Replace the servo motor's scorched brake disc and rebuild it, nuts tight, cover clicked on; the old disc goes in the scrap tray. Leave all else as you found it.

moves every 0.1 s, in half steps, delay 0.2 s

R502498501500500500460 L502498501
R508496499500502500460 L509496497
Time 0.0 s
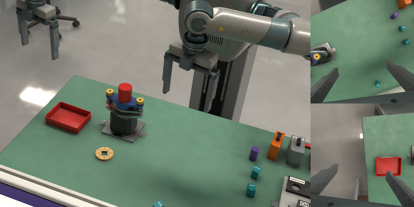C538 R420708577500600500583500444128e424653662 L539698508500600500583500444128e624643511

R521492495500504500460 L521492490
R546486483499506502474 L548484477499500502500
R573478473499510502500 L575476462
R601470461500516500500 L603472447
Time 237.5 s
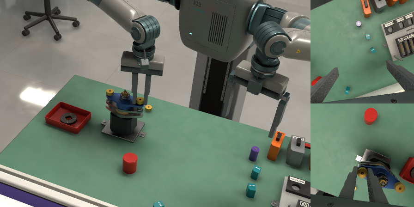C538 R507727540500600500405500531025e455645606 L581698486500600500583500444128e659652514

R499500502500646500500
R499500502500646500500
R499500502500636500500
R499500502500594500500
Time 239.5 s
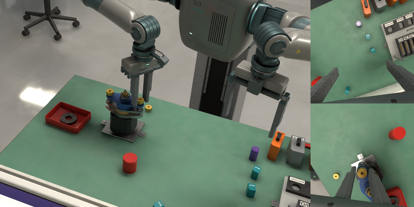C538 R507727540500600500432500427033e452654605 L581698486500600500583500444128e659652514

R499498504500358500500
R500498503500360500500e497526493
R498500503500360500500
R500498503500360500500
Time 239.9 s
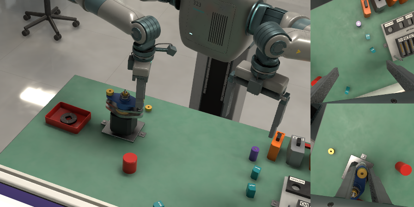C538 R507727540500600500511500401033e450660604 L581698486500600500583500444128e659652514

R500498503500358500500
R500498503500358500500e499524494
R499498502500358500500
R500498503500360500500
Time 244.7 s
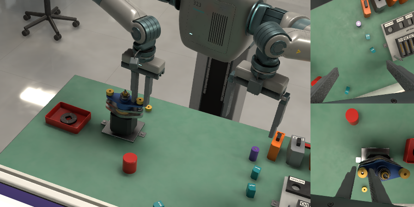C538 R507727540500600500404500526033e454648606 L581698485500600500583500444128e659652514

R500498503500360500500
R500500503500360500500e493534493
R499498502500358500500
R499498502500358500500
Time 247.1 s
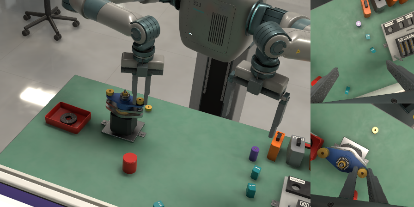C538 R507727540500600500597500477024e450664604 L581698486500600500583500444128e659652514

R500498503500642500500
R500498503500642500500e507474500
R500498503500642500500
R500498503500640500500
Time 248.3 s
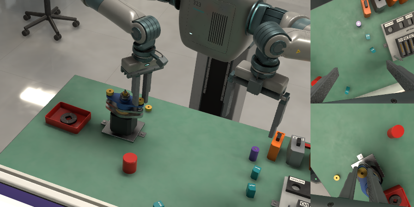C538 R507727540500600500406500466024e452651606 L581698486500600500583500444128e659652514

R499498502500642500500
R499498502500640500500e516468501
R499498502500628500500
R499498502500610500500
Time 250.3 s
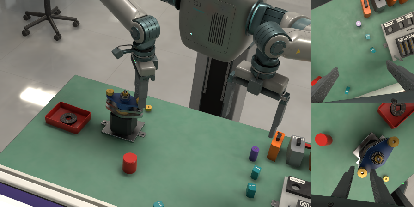C538 R507725540500600500474500597042e458639607 L581698485500600500583500444128e659652514

R513430558498422499500
R519454581500394500500
R524498602500374500500
R525538610500366500500
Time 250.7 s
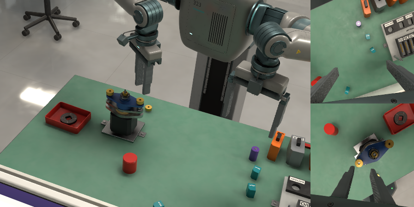C538 R509714548500600500438500579042e455634613 L581698486499600500583500444128e659652514

R524576602500362500500
R521600588501360498500e458580497
R517616570501360498500e469592485
R514622554501362498500e475598480
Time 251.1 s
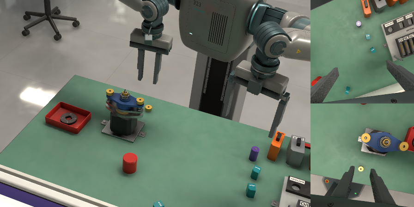C538 R513725565500600499400500508042e447644616 L581698486500600500583500444128e659652514

R509614536500366500500e482598477
R505598521500376500500e487584481
R502572511500400500500e493562485
R500548507500428500500
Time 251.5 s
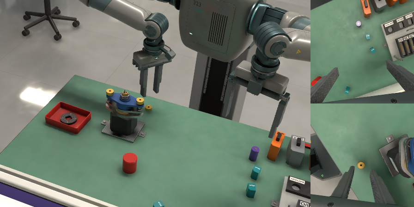C538 R515745572500600500426500433042e443660613 L581698485500600500583500444128e659652514

R499524504500460500500
hold
hold
hold
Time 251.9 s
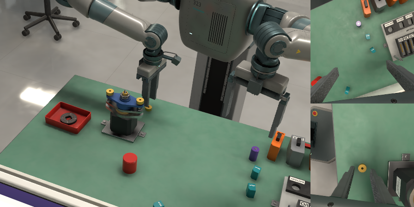C538 R515752573500600500452500412042e442665612 L581698486500600500583500444128e659652514

R500506503
R500516503500500500500
R500532503
R499542502
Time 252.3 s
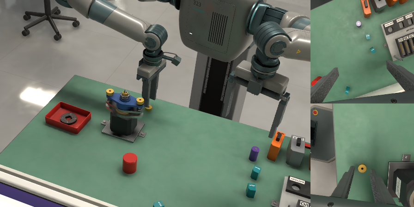C538 R515753573500600500452500412042e442666612 L581698486500600500583500444128e659652514

R499538502
R500526503
R500514503
hold
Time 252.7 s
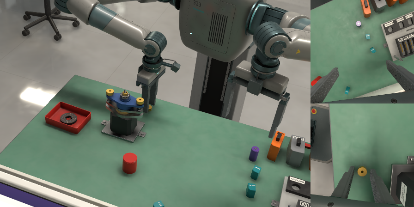C538 R515759573500600500452500412042e442671611 L581698485500600500583500444128e659652514

hold
hold
R499498502500500500475
hold
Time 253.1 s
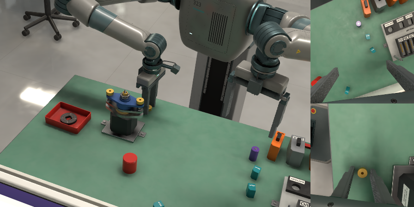C538 R515760573500600500452500412042e442671610 L581698486500600500583500444128e659652514

hold
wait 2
R500498503498500499492
hold
hold
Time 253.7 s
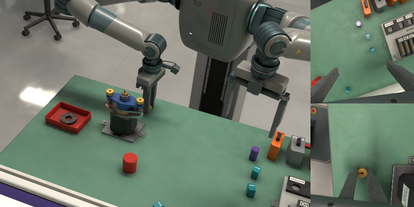C538 R515760573500600500452500412025e442671610 L581698485500600500583500444128e659652514

R499488502
R499476502
R499456502
R500438503500498500500
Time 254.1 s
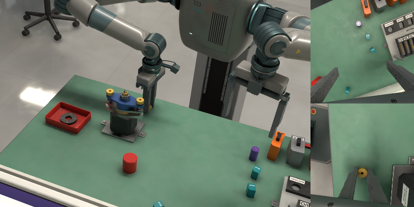C538 R515759573500600500452500412025e442670611 L581698485500600500583500444128e659652514

R500418503500490500500e504444512
R497402500502476501500
R493388495502448501500
R490380490500422500500
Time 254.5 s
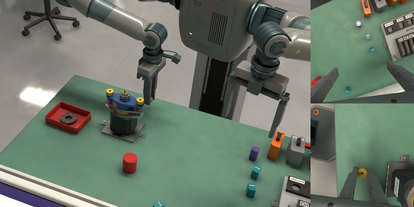C538 R515746573500600500457500410025e442661613 L581698486500600500583500444128e659652514

R485380482500400500500e495470518
R482384477500390500500
R475392470500384500500
R469396461500382500500
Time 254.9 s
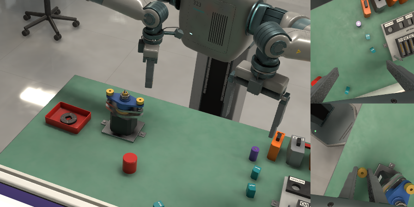C538 R513725570500600500510500400025e442654617 L581698486500600500583500444128e659652514

R461406451500382500500
R455418442499384502500e511496488
R450436438499386502500e511504484
R450460436499386502500e510516478
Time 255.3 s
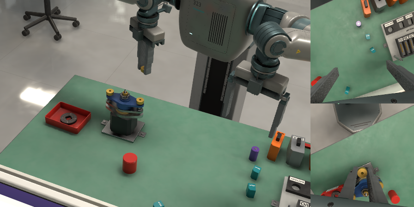C538 R507708561501600500572500431025e443653616 L581698486500600500583500444128e659652514

R451484437499386502500e507532476
R455514442499382502500e506544475
R461538451497384500500e500554478
R472554466497398500500e497558483
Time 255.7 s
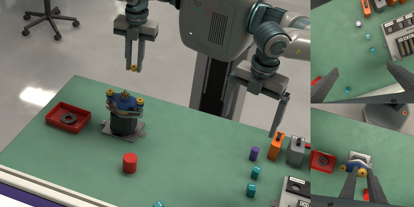C538 R498704550501600501600500493025e444657613 L581698485500600500583500444128e659652514

R482558480497422500500e495550489
R492546494499452502500
R497532500
R500516503500492500500
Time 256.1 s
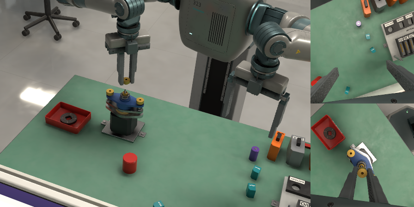C538 R494714545500600500590500543025e443665611 L581698485500600500583500444128e659652514

hold
hold
hold
R498500503
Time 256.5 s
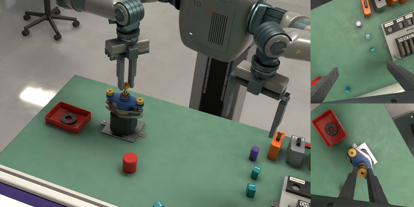C538 R494716545500600500589500546025e443667610 L581698485500600500583500444128e659652514

R498502503
R498506503
R499510504
R499512504
R499510504
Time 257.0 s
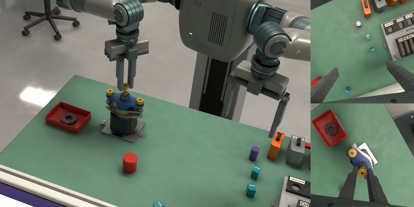C538 R494717545500600500589500546025e443668611 L581698486500600500583500444128e659652514

R500508503
hold
R500502503
hold
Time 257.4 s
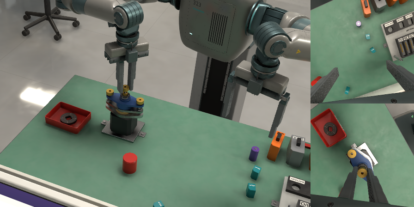C538 R494719545500600500589500546025e443669611 L581698485500600500583500444128e659652514

hold
R500500503499548502490e501450513
R499500502499596502500e505424518
R499500502498630499500
R498500503500638500500
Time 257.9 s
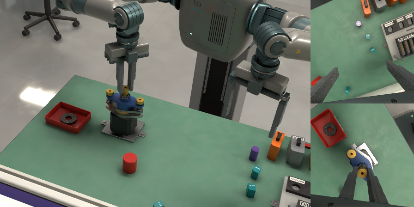C538 R494719545500600500594500533024e443662612 L581698486500600500583500444128e659651514

R498500503500640500500e504474505
R498500503500640500500
R499500502500640500500
R499500502500642500500e508474503
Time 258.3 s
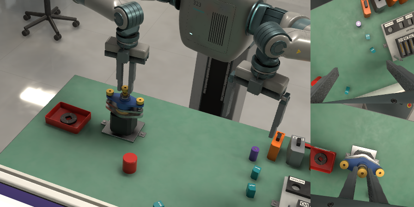C538 R494719545500600500588500453024e444656614 L581698485500600500583500444128e659651514

R498500503500640500500e506482502
R498500503500634500500
R498500503500632500500
R498500503500634500500
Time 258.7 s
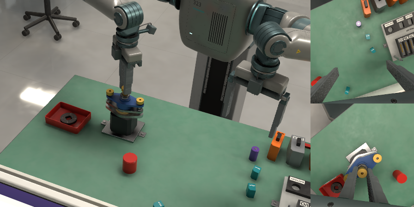C538 R494719545500600500522500403024e444652615 L581698486500600500583500444128e659652514

R498500503500638500500
R498500503500640500500
R498500503500640500500
R498500503500642500500e514468500
